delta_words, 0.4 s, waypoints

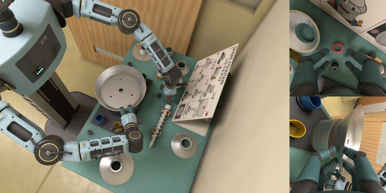R -73 984 374, -22 55 81, -15 -84 52, 0, tips 18 -5 129, 19 7 131, -19 7 131, -19 -5 130. L 142 1112 510, 0 100 1, 10 1 -100, 40, tips 19 28 131, 19 -28 131, -19 -28 131, -19 28 131. Base. Camera 1143, 1 91 41, 100 -1 0

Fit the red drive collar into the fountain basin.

R left 1 down 3 tipaway 1t499528481i500454442m500454443r500544457 L right 0 open 1t500500500i500499500m500500500r500500500 B500500500
